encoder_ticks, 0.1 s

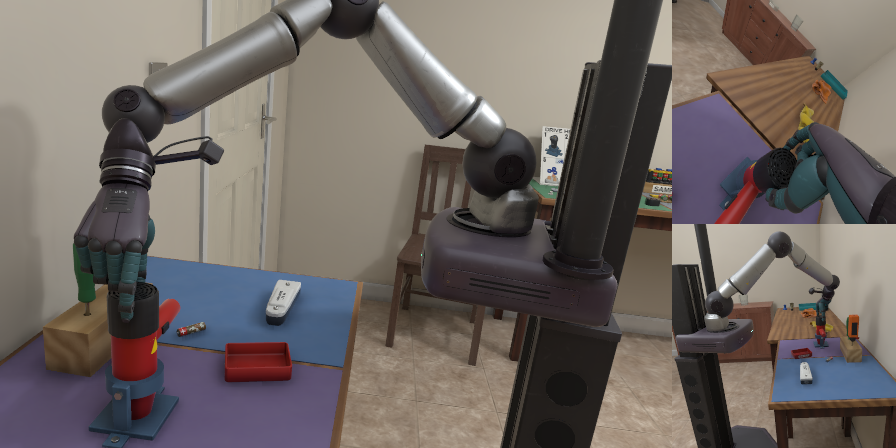R joints -18 51 25 73 21 54 -92, 473 397 170, -1 -1 -100, -41 91 -1, 37, tips 15 11 125, 16 80 125, 6 45 62, -10 43 56, -22 42 51. Torso joints 720. Base. Camera 96 907 463, 24 -93 -29, -96 -27 9
1844,2631,2331,2881,2286,2666,996,37,15,11,125,16,80,125,6,45,62,-10,43,56,-22,42,51,720,0,0,2048

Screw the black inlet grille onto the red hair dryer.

1797,2514,2256,3077,2395,2340,1266,22,16,28,123,17,65,123,6,45,63,-11,43,56,-22,42,51,720,0,0,2048
